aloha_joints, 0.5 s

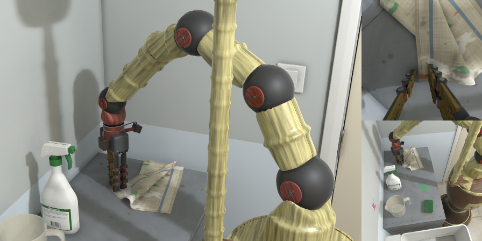R joints -67 32 25 79 0 44 -78, 287 594 22, 0 -1 -100, -57 -82 1, 31. Torso joints 263. Camera -1090 -57 960, 86 28 -43, 32 -95 2
[-1.163, 0.551, 0.441, 1.382, -0.001, 0.771, -1.368, 0.23, 0.263]

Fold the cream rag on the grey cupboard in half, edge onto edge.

[-1.163, 0.552, 0.443, 1.383, -0.002, 0.768, -1.367, 0.00, 0.263]
